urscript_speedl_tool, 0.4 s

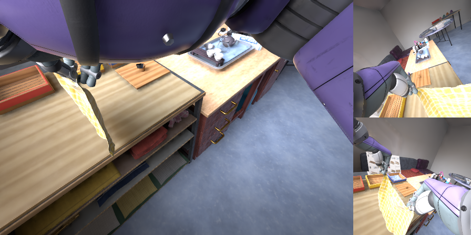R -166 146 211, -28 93 23, 24 -16 96, 0, tips 13 48 123, 22 51 126, 3 52 128, -12 47 122. L -300 132 352, 14 98 12, -45 17 -88, 0, tips 12 -57 118, 20 -39 121, 3 -47 126, -12 -47 122. Base. Head 0 50. Camera 435, 0 77 64, 100 0 0

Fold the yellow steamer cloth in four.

speedl(in_tool([0.011, -0.012, -0.014, 0.00, -0.14, -0.04]), a=5) # right
rq_move(255) # right
set_thumb([0.000, 0.000, 0.000]) # right
set_index([0.000, 0.000, 0.000]) # right
set_middle([0.000, 0.000, 0.000]) # right
set_ring([0.000, 0.000, 0.000]) # right
speedl(in_tool([-0.005, 0.013, 0.007, 0.00, 0.01, 0.09]), a=5) # left
rq_move(255) # left
set_thumb([0.000, 0.000, 0.000]) # left
set_index([0.000, 0.000, 0.000]) # left
set_middle([0.000, 0.000, 0.000]) # left
set_ring([0.000, 0.000, 0.000]) # left
set_base([0.000, 0.000, 0.000])
set_head([0.00, 0.00])
